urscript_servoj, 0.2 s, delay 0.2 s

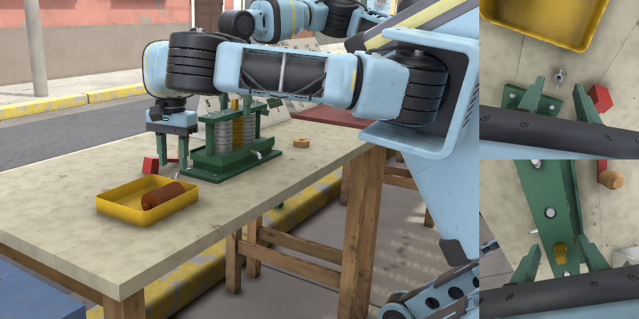R joints 140 6 -104 75 111 -84 -21, 547 8 947, 0 0 -100, 100 -6 0, 60. L joints 129 33 -105 83 -82 80 -38, 592 206 851, -1 0 -100, 100 7 -1, 46. Torso joints 346. Base. Camera -99 1039 1201, 50 -81 -30, -85 -53 1
servoj([2.4376, 0.1058, -1.8098, 1.3041, 1.9293, -1.4707, -0.3715]) # right
rq_move(116) # right
servoj([2.2517, 0.5819, -1.8407, 1.4410, -1.4255, 1.3951, -0.6664]) # left
rq_move(149) # left
set_torso([0.346])
set_base([0.000, 0.000, 0.0000])

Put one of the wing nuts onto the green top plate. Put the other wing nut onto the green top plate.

servoj([2.4549, 0.1080, -1.7919, 1.2938, 1.9397, -1.4985, -0.3781]) # right
servoj([2.2523, 0.5827, -1.8406, 1.4429, -1.4260, 1.3950, -0.6652]) # left
